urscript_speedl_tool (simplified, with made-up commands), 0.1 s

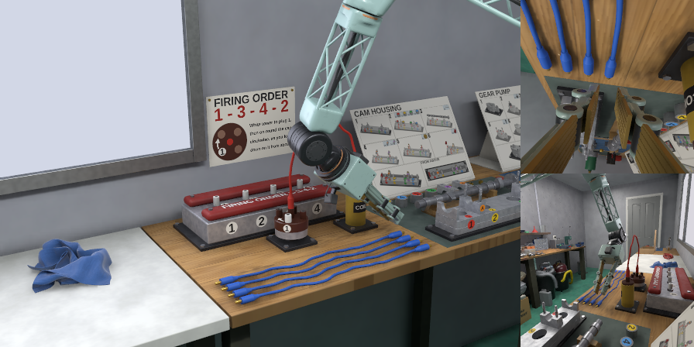R 323 580 1505, 65 67 36, -49 0 87, 24. Camera 653, -1 29 96, 100 3 0

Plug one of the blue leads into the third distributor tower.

speedl(in_tool([0.041, 0.003, 0.077, 0.00, 0.00, 0.00]), a=5)
rq_move(220)
